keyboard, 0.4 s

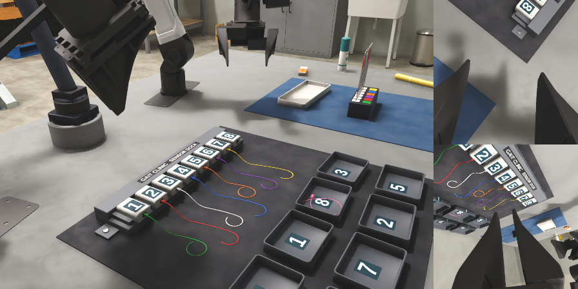R -130 164 425, 38 85 36, -60 -7 80, 16. L 58 197 743, -3 77 -63, -100 1 7, 75. Camera 324, -1 46 89, 100 1 0

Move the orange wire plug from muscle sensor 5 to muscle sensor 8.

R> d60 f16 w29 i1 e22 j16
